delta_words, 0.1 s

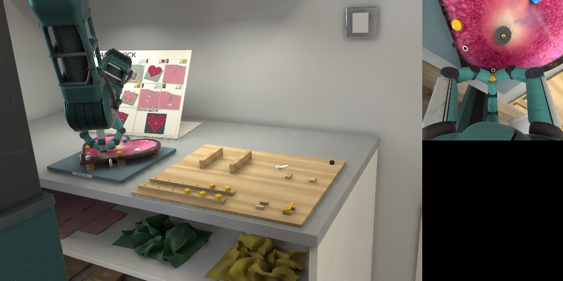R -313 396 1153, 1 100 -1, 94 -1 -33, 9, tips 0 -13 136, 11 7 136, -11 7 136. Base. Camera 1314, -2 32 95, 100 7 0

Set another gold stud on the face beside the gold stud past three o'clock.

R down 5 tipaway 0 close 9t500502500i497498498m502498499 B500500500
